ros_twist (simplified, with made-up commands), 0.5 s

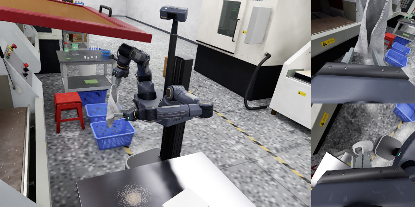R 489 140 1174, 13 -23 -97, -87 -50 0, 2. L 499 199 1016, 42 -86 -29, -90 -44 1, 56. Camera 1095 1296 1686, -56 -71 -43, -81 58 9

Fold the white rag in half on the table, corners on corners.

right_twist: {linear: {x: 0.000, y: 0.000, z: 0.000}, angular: {x: 0.00, y: 0.00, z: 0.00}}
right_gripper: {position: 0.000}
left_twist: {linear: {x: 0.020, y: -0.041, z: -0.014}, angular: {x: 0.00, y: 0.00, z: 0.00}}
left_gripper: {position: 0.056}
